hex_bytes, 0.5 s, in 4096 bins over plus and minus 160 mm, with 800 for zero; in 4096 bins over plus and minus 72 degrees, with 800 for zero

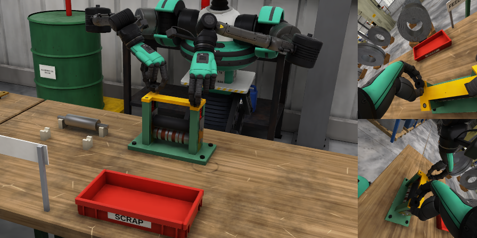R -65 440 1258, 0 100 0, 89 0 -46, 22, tips 17 28 124, 24 65 125, 6 65 126, -10 42 56, -22 41 51. L 63 441 1153, 0 100 1, 9 -1 100, 22, tips 14 -28 124, 24 -65 125, 6 -65 125, -10 -42 56, -22 -42 51. Base. Camera 637, 1 40 92, 100 -3 0

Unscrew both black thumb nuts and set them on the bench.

8068027F17FD7F646CEDA7F98107FC8008008008008008008058157F88008008007F57FA7E68007F9471EC7800800800800800800800800800800800800800800800800800800
